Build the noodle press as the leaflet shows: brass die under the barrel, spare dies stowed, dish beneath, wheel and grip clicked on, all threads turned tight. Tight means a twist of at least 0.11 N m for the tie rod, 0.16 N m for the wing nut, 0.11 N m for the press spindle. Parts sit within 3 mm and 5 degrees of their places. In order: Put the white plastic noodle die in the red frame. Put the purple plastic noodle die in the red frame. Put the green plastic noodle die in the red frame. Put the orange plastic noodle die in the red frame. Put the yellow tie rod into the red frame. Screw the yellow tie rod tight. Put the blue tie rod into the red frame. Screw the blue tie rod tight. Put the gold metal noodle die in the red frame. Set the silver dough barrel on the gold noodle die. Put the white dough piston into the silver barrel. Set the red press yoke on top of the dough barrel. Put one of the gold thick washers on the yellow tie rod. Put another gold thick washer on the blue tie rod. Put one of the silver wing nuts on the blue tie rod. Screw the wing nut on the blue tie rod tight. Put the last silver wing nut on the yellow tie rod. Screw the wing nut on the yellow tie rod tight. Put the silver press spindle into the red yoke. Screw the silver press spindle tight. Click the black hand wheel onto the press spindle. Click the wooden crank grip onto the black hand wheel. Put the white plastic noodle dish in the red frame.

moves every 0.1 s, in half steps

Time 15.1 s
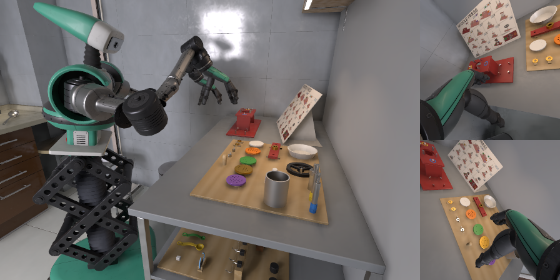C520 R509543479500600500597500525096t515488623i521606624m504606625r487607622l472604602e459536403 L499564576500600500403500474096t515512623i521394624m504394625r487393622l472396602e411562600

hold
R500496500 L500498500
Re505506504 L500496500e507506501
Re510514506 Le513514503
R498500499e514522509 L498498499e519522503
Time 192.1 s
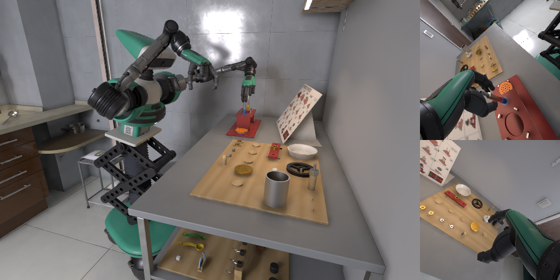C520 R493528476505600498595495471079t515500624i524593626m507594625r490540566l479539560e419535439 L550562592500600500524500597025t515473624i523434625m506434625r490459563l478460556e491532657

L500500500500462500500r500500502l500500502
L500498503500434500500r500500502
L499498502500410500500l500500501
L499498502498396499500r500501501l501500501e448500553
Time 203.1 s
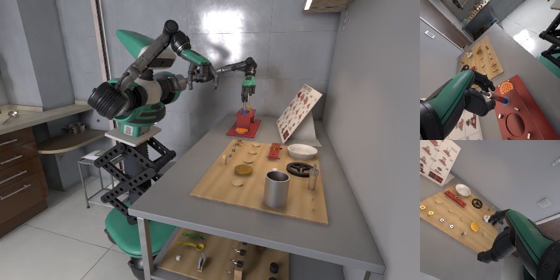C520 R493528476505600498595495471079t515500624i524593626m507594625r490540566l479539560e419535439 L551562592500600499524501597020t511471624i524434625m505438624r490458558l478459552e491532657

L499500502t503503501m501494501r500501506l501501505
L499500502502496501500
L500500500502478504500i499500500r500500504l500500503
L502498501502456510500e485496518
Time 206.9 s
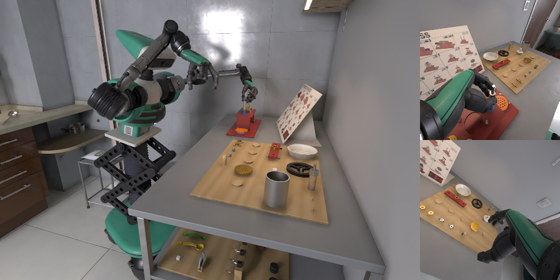C520 R493528476505600498595495471079t515500624i524593626m507594625r490540566l479539560e419535439 L551563593455577454429500570007t518465624i525444624m504442624r490458556l478458551e480538670

L510498498499562502500
L508498496500564500500
L505496497500564500500t503455472i495520490m501519490r499499500e572510401
L505496497500560503500
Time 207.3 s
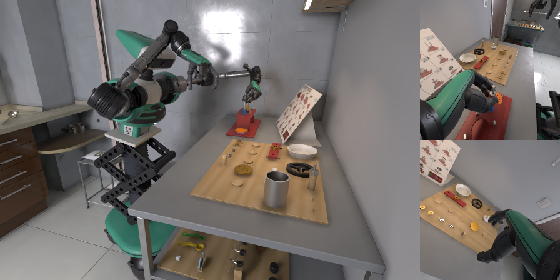C520 R493528476505600498595495471079t515500624i524593626m507594625r490540566l479539560e419535440 L551563593440577477465501594007t519465624i521443624m504443623r490457556l478458551e494538654

L504498498500550503500
L504498501502528501500t501456472
hold
L505498507502502501500
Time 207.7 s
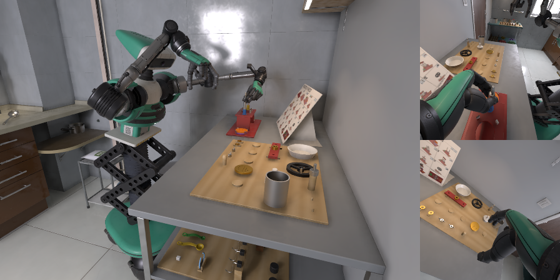C520 R493528476505600498595495471079t515500624i524593626m507594625r490540566l479539560e419535440 L551563592437577488482501598007t520465624i519443624m504443623r490457556l478458551e500539642

Lt499455472m501518491
R506506500t500497500i500504500m500503500 Lt499467484i501516493m501513494
R518526494499500502500 Lt499490497i501504499m500504499
R532548490m500503500 L506496505t500501500i499500500m499500500
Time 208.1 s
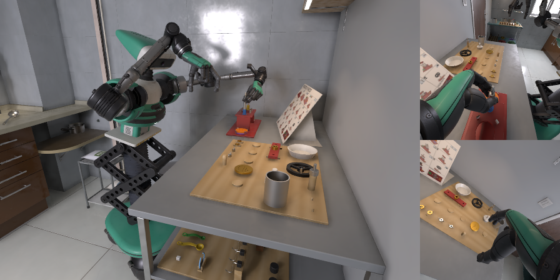C520 R495532475504600498595495471085t515497624i524597626m507596625r490540566l479539560e419536439 L551563592437577488482501598008t520466624i520442625m504443624r490457556l478458551e500539642

R544568482497500503500t500499500 Lt500501500i499499500m499499500
R549580479 Lt499502499i499499499m499498499
R553586477496502502500 Lt500502499i499500499m500498499
R553586477496502502500 Lt499508500i500495500m500493501r500501502l500501501
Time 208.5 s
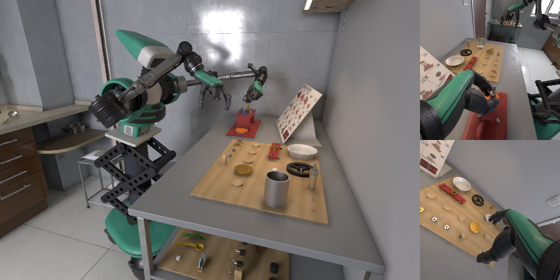C520 R505548470502600496595497470086t515496624i524597626m507597625r490540566l479539560e419542438 L552563593437577488482500598015t520469624i518438625m503440623r490457556l478458551e501538641

R553586477496500502500 Lt497508500i502491500m501492501r500502503l501502503
R552586478496500502500 L499494502501500496500t496505500i504490500m502494501r500501503l501502506
R552586478 L497482500504500480500i503496500m502497501r500501506
R553586477496500502500 L496466499505500463500i503501501l500500502
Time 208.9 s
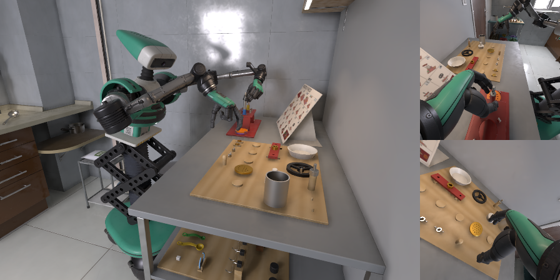C520 R516566465500600494595498470086t515496624i524597626m507597625r490540566l479539560e421548439 L552561593444582490482500598029t516475624i522429625m505433625r490459562l479460557e499537643

R552586476 L490454499510500448500m501499501r500501505l500500502
R553584477496500502500e522520508 L488450498510500441500r500500502
R552584476496502502500 L488448498510500438500i500501500r500500502
R551580477 L488450498510496441500l501500501e452476557
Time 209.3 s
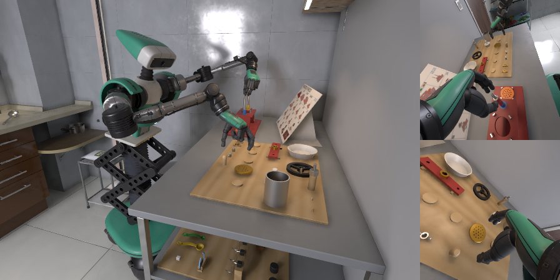C520 R527584460497600491595500470086t515496624i524597626m507597625r490540566l479539560e426552441 L551551593482598497482500598029t516475624i524431626m506432625r490460566l478461558e491532656

R545574480497500500500 L480454499509482455500
R537558484497500500500 L469458497506468471500l500500501
R519532493 L460462498502456486500
R507508498 L457464498500448494500
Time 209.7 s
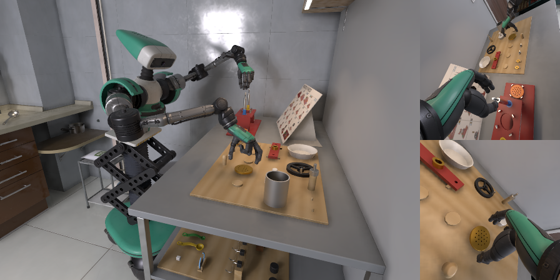C520 R533594458496599490595501470086t515496624i524597626m507597625r490540566l479539560e431556443 L546543592501600499458501591029t516475624i524432626m506432625r490460566l478461559e482529666

L457464498497446497500
L457466495496446499500
L457466495496446499500
L457466495497446500500e481480507
